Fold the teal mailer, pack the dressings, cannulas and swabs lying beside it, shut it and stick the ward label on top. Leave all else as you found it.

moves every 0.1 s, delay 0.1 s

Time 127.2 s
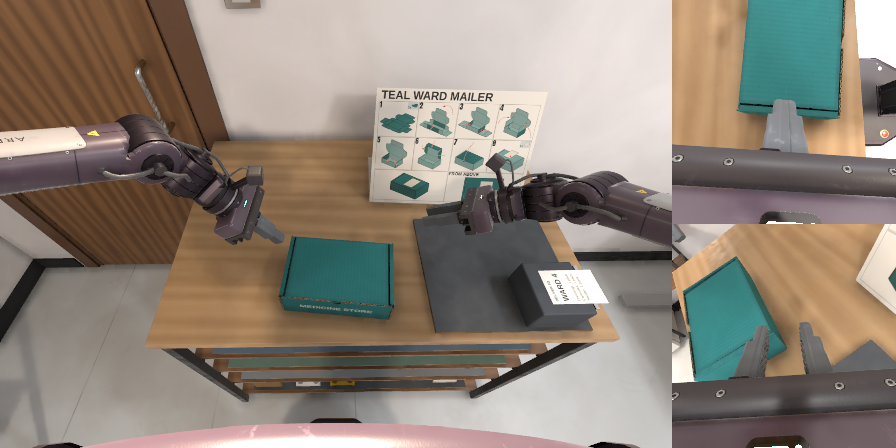C553 R551636351420553528548529583030e622560265 L471634336557582497491503400000e391543281 E500553

R532493491490525519500
R533494491490525520500
R533494491490526520500
R532494491491526520500
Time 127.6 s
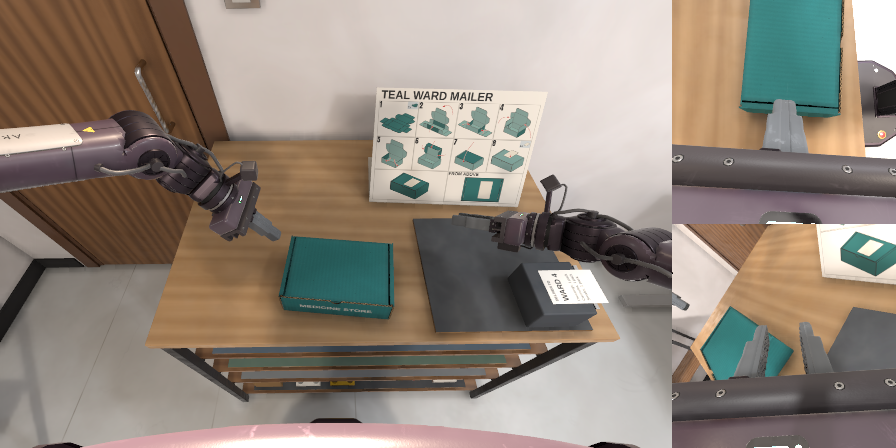C553 R565633347423537552563557552030e629561248 L471634336557582496490502401000e390543281 E500553

R532494490491525520500
R533495490491525521500
R533497490492523523500
R533499490494521524500
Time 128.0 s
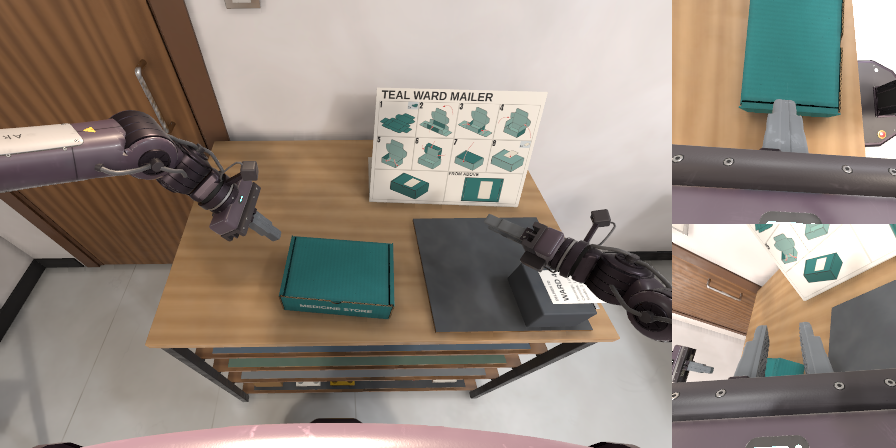C553 R581631343439524575555581518030e631559237 L471634336557582496490502401000e390543282 E500553

R534501490496520526500
R533503490498518528500
R533504489499518529500
R530503490500516527500
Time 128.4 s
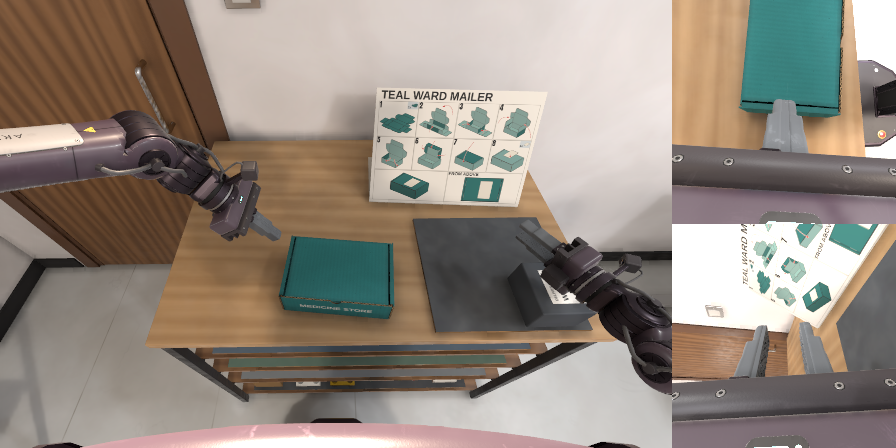C553 R596632339457508590520598501030e631561236 L471634336557582496490502401000e390543282 E500553

R518501493500510516500
hold
hold
R498499500501500500500
